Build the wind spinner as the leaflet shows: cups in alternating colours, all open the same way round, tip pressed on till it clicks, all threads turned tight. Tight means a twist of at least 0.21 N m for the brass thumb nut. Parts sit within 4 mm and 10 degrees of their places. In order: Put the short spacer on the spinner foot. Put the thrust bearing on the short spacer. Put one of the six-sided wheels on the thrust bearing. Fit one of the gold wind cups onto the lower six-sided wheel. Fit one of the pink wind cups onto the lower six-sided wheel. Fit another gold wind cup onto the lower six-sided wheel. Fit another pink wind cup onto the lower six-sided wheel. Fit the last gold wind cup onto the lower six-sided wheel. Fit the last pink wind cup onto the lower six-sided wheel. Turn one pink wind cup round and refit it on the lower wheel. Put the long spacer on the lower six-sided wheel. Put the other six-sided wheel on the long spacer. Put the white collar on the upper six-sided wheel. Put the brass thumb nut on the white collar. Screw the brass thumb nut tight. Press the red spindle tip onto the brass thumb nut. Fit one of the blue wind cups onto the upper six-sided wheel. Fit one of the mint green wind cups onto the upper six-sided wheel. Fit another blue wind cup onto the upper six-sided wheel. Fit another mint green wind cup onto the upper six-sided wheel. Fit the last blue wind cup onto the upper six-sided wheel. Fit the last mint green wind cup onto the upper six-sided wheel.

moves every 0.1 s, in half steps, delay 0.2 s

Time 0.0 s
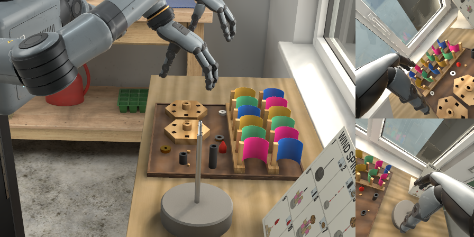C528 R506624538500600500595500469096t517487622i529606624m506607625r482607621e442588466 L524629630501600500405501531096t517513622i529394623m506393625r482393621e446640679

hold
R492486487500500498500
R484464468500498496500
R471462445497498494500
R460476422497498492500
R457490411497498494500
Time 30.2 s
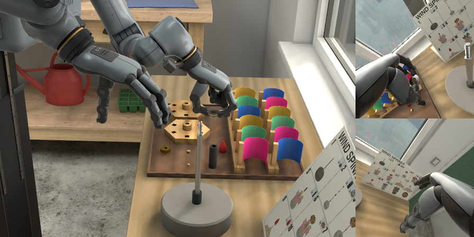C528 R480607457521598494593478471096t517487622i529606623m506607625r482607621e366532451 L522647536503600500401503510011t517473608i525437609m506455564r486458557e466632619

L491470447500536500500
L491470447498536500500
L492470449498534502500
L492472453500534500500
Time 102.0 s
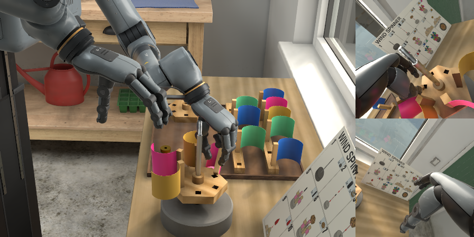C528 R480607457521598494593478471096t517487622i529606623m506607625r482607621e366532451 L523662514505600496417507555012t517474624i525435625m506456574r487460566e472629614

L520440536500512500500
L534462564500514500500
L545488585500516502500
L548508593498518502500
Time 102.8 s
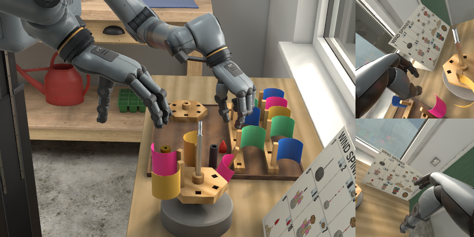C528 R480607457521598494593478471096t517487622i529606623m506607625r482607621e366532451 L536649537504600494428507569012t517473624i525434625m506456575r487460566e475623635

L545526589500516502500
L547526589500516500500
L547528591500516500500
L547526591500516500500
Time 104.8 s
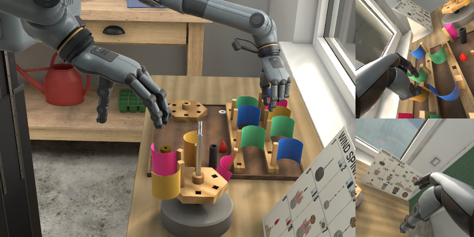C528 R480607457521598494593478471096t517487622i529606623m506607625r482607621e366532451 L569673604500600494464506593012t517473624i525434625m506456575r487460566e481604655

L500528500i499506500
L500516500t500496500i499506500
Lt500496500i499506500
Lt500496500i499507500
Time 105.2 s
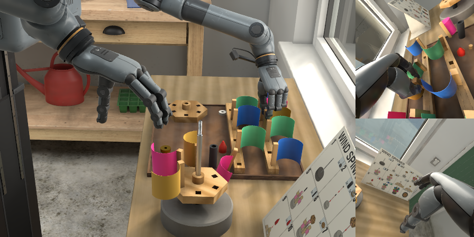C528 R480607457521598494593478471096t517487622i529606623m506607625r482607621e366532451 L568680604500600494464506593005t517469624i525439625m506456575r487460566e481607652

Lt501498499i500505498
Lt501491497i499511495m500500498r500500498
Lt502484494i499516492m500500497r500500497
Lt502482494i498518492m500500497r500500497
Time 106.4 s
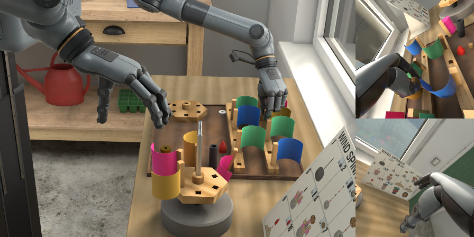C528 R480607457521598494593478471096t517487622i529606623m506607625r482607621e366532451 L568681604500600494464506593000t516465623i524444625m506456567r487460559e481607652

L500494502
L498490502
L498486500m500499499r500498499
L498482500
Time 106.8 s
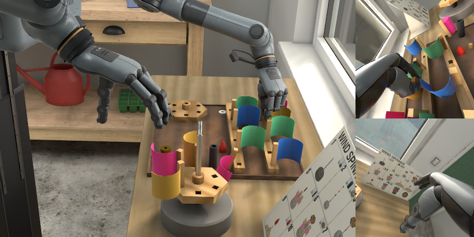C528 R480607457521598494593478471096t517487622i529606623m506607625r482607621e366532451 L568681604500600494464506593000t516465623i524444625m506456564r487459557e480607652

L498480500
L500474500
L500466500
L497456494
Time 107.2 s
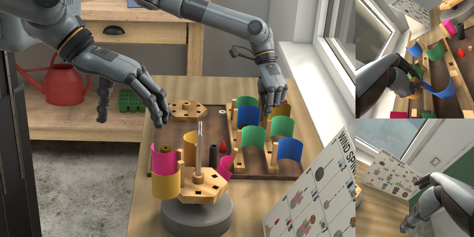C528 R480607457521598494593478471096t517487622i529606623m506607625r482607621e366532451 L568677604500600494464506593000t515465623i524445625m506455563r486457556e480606654

L492438483500504500500
L483430464500508500500
L475432443500510500500t506483494
L469442427500510500500
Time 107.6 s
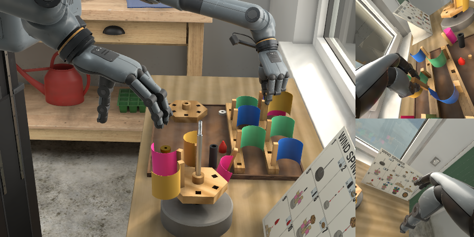C528 R480607457521598494593478471096t517487622i529606623m506607625r482607621e366532451 L567665602501600494466506594000t514465623i524445625m506455563r486457556e479602658

L466452418500512500500
L463460414500512500500e515494492
L461466412500512500500
L463466412500512500500
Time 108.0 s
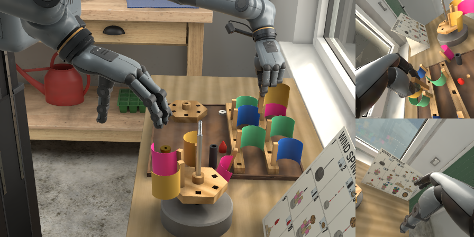C528 R480607457521598494593478471096t517487622i529606623m506607625r482607621e366532451 L560653585501600495474505596000t515465623i524445625m506455563r486457556e480600659

L461468412498512500500
L461470410498510500500
L461470410500510500500
L463468412500512500500
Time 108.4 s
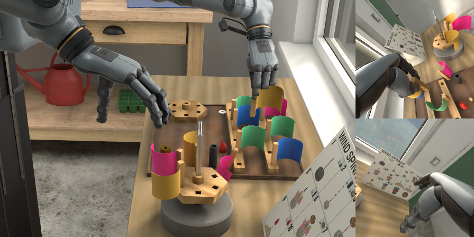C528 R480607457521598494593478471096t517487622i529606623m506607625r482607621e366532451 L551646566500600494482506598000t515465623i524445625m506455563r486457556e484600655

L463468412498512500500t507483494
L461468410498512498500
L461470412500512498500
L461470412500510500500
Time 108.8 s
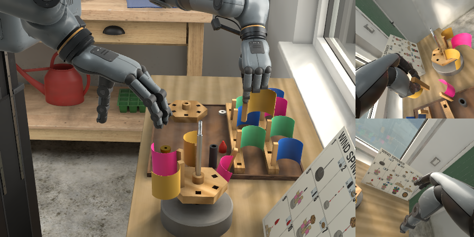C528 R480607457521598494593478471096t517487622i529606623m506607625r482607621e366532451 L543639546500600494491506599000t516465623i524445625m506455563r486457556e490602646

L461470410500510500500
L463474410500512500500
L461484410500512498500
L461504412498512498500
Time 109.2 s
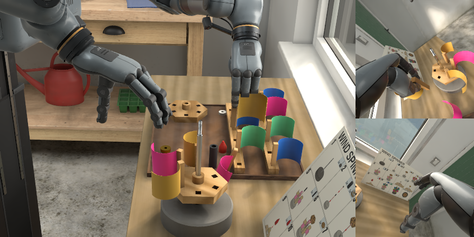C528 R480607457521598494593478471096t517487622i529606623m506607625r482607621e366532451 L534632526500600495499505600000t516466623i524445625m506455563r486457556e496602633

L464530418498512500500
L472558435500510500500
L481580456500508498500
L489582475498506498500
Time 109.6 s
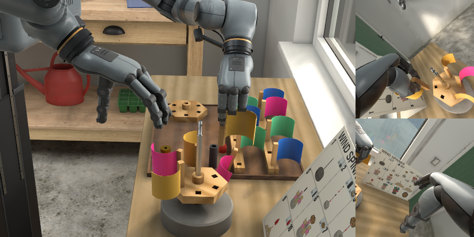C528 R480607457521598494593478471096t517487622i529606623m506607625r482607621e366532451 L526636507499600495509505599000t516466623i524445625m506455563r486457556e499603617

L495572491
L498550498
hold
L500504502
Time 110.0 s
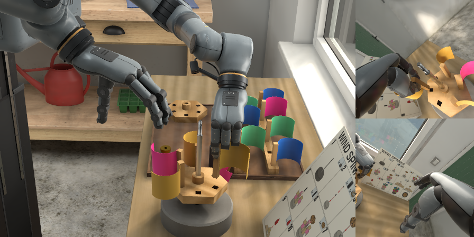C528 R480607457521598494593478471096t517487622i529606623m506607625r482607621e366532451 L524652502500600495512505599000t517466623i524445625m506455563r486457556e496608610

L500500502
hold
L500502500500504500500
L500508498500508500500
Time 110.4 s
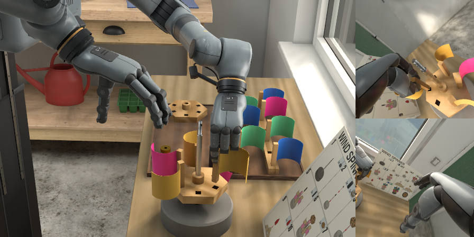C528 R480607457521598494593478471096t517487622i529606623m506607625r482607621e366532451 L524654502500600494512506599000t517466623i524445625m506455563r486457556e495609611

L502512498502512498500
L502512498502512498500
L500510498500508500500
L498510500
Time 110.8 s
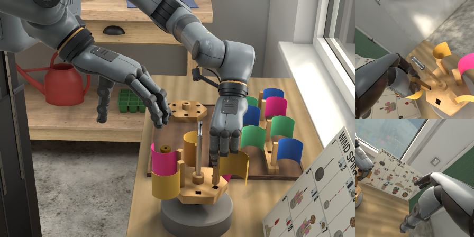C528 R480607457521598494593478471096t517487622i529606623m506607625r482607621e366532451 L524655501501600495518505598000t517466623i524445625m506455563r486457556e496609609

L498508500500496500500
L500506500500490500500
L500504500500488500500
L500504500500486500500
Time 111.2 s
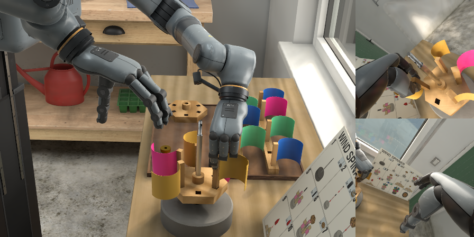C528 R480607457521598494593478471096t517487622i529606623m506607625r482607621e366532451 L524658501500600495520505598000t517466623i524445625m506455563r486457556e495609608

L500504500
L500508502500502500500
L500514502500508500500
L500514500500508500500
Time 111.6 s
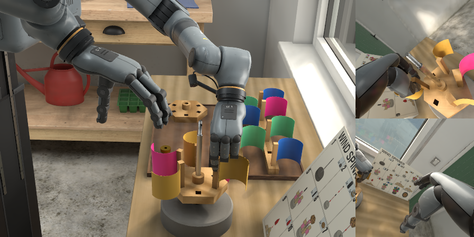C528 R480607457521598494593478471096t517487622i529606623m506607625r482607621e366532451 L524659501501600495512505599000t517466623i524445625m506455563r486457556e494610609

L500510500500500500500
L500504504500488500500
L503500510500478500500
L506500513500472500500
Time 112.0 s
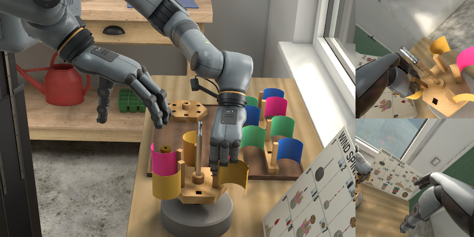C528 R480607457521598494593478471096t517487622i529606623m506607625r482607621e366532451 L524661501501600495514505599000t517466623i524445625m506455563r486457556e494611608

L506500513500466500500e487512522
L504500514500464500500
L504500514500464498500t505482494i499517492
L502500514502466498500
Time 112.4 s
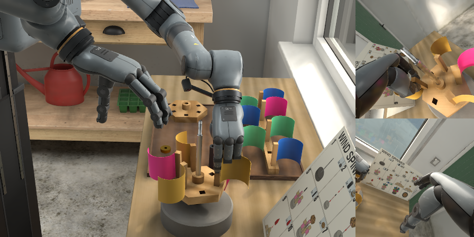C528 R480607457521598494593478471096t517487622i529606623m506607625r482607621e366532451 L525661504501600495491505599000t517466623i524445625m506455563r486457556e492613613

L500500514500466500500
L500500514500464500500
L500500514502464500500
L498500514502466500500
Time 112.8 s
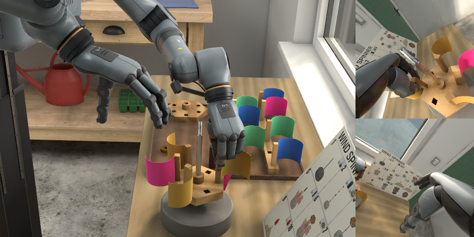C528 R480607457521598494593478471096t517487622i529606623m506607625r482607621e366532451 L526661507503600496464505593000t517466623i524444625m506455563r486457556e486618616

L498500514500466500500
L498500514500466498500
L495500513500466498500
L494500513502464500500
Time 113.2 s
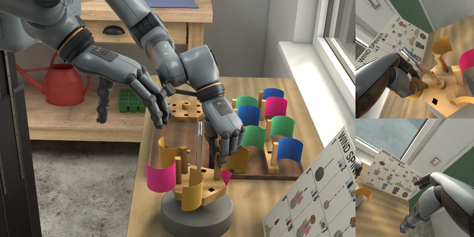C528 R480607457521598494593478471096t517487622i529606623m506607625r482607621e366532451 L525661510503600497443504582000t517466623i524444625m506455563r486457556e480623616

L493500511502468500500
L497502508500478500500
L498500504500488500500
L498500502
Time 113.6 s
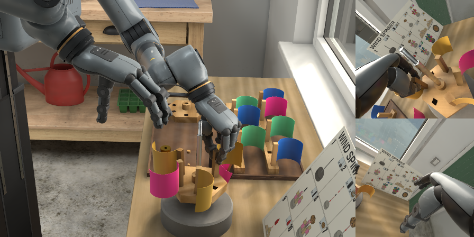C528 R480607457521598494593478471096t517487622i529606623m506607625r482607621e366532451 L524661513504600498424505565000t517466623i524444625m506455563r486457556e474627614

hold
hold
L500500500
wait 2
L500502500
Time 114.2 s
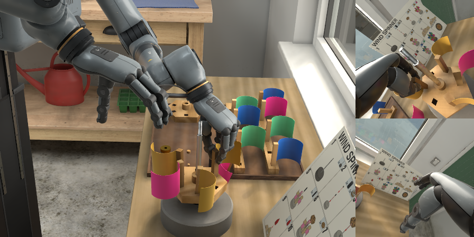C528 R480607457521598494593478471096t517487622i529606623m506607625r482607621e366532451 L524661514504600498420505560000t517466623i524444625m506455563r486457556e473628614

hold
L500502498
hold
hold
hold
